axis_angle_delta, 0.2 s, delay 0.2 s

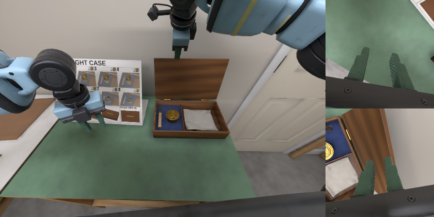R 645 -101 303, 46 -6 -89, 88 -11 46, 18. L 439 205 149, 0 1 -100, 35 -94 -1, 35. Base. Camera 188 -6 484, 68 -6 -73, -8 -100 0

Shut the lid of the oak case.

right position: 0.4 0.0 0.3; rotation: -0.24 -0.38 0.89 1.1
left position: 0.0 0.0 0.0
base: 0.0 0.0 0.0
